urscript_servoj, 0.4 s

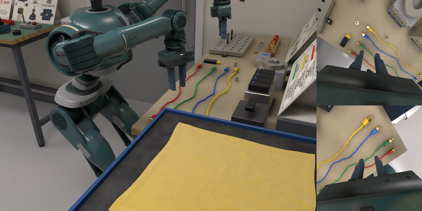R joints 111 41 -94 106 -76 95 -88, 434 -161 111, 6 -3 -100, -45 -89 0, 31. L joints 137 41 -121 94 119 -89 70, 470 231 175, 7 3 -100, 45 -90 0, 32. Torso joints 272. Base. Camera 798 -1014 547, -40 78 -48, 90 44 -4
servoj([1.9395, 0.7194, -1.6358, 1.8583, -1.3260, 1.6657, -1.5396]) # right
rq_move(183) # right
servoj([2.3857, 0.7153, -2.1196, 1.6406, 2.0832, -1.5512, 1.2220]) # left
rq_move(181) # left
set_torso([0.272])
set_base([0.000, 0.000, 0.0000])

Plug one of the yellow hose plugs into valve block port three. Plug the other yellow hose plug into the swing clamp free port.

servoj([1.9406, 0.6995, -1.6913, 1.7935, -1.3918, 1.6606, -1.3091]) # right
servoj([2.3589, 0.6914, -2.1799, 1.6409, 2.0203, -1.4879, 1.5082]) # left
rq_move(184) # left
